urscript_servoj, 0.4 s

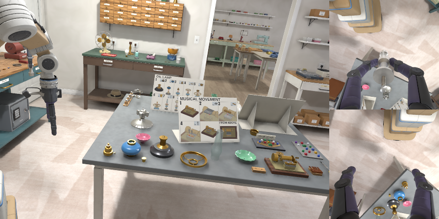R joints 128 29 -124 122 -61 21 87, 336 -237 323, 0 0 -100, 0 100 0, 126, tips 0 -74 146, 0 74 147. L joints 149 40 -123 124 -72 40 77, 305 282 433, 0 0 -100, 1 100 0, 21, tips 0 18 145, 0 -19 146. Torso joints 591. Base. Camera 242 -1197 766, 49 79 -36, 87 -49 10
servoj([2.2400, 0.5146, -2.1729, 2.1218, -1.0713, 0.3613, 1.5246]) # right
rq_move(0) # right
set_thumb([0.000, -0.074, 0.146]) # right
set_index([0.000, 0.074, 0.147]) # right
servoj([2.6009, 0.6919, -2.1539, 2.1722, -1.2631, 0.6929, 1.3482]) # left
rq_move(213) # left
set_thumb([0.000, 0.018, 0.145]) # left
set_index([0.000, -0.019, 0.146]) # left
set_torso([0.591])
set_base([0.000, 0.000, 0.0000])

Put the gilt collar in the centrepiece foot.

servoj([2.2415, 0.5214, -2.1747, 2.1272, -1.0712, 0.3584, 1.5227]) # right
servoj([2.6023, 0.6870, -2.1491, 2.1736, -1.2623, 0.6972, 1.3557]) # left
rq_move(243) # left
set_thumb([0.000, -0.008, 0.131]) # left
set_index([0.000, 0.018, 0.126]) # left
set_base([0.001, -0.015, 0.0254])
